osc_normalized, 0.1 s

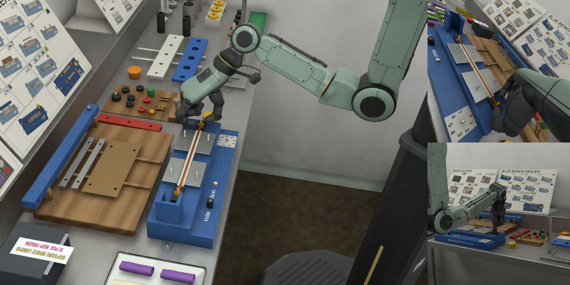R 396 284 71, 0 0 -100, 35 94 0, 14, tips 22 33 129, 23 79 131, 8 52 89, -13 48 79. Base. Camera -379 912 855, 57 -50 -65, -63 -77 4

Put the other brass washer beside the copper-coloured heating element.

[0.006, -0.002, 0.040, 0.000, 0.000, 0.000, 0.76, 0.000, 0.000, 0.000, 0.000, 0.000, 0.000, 0.000, 0.000, 0.000, 0.000, 0.000, 0.000, 0.000, 0.000, 0.000]
